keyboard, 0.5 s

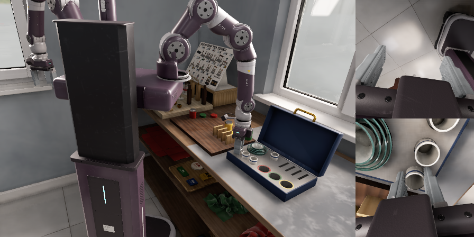R 291 589 946, 0 100 0, -49 0 -87, 31. L -663 387 1207, 0 100 0, 97 0 -22, 94. Base. Camera 645, 1 42 91, 100 -3 0

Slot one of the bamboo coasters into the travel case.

R> r2 z10
